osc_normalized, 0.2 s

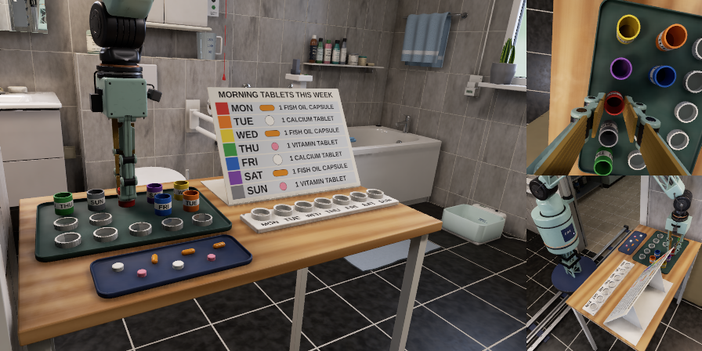R 915 187 51, 0 0 -100, -100 1 0, 35. Camera 52 356 356, 81 -50 -30, -51 -86 6

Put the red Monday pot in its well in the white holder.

[0.000, 0.000, 0.000, 0.000, 0.000, 0.000, 0.70]
